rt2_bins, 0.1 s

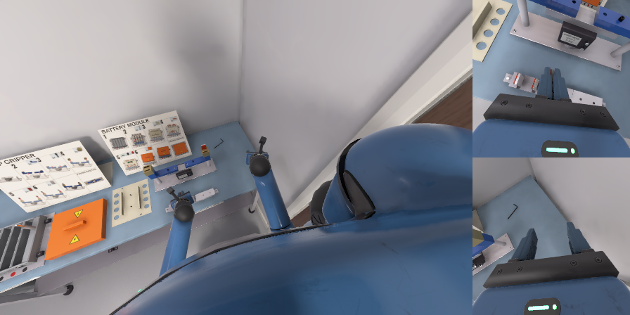R 471 -299 241, 66 -33 -67, -45 -89 0, 60. L 482 114 90, 71 9 -70, 13 -99 0, 7. Base. Camera 94 -28 888, 51 -23 -83, -41 -91 0

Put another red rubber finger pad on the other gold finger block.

0 128 128 128 128 128 128 93 139 135 142 127 128 153 254 128 128 128
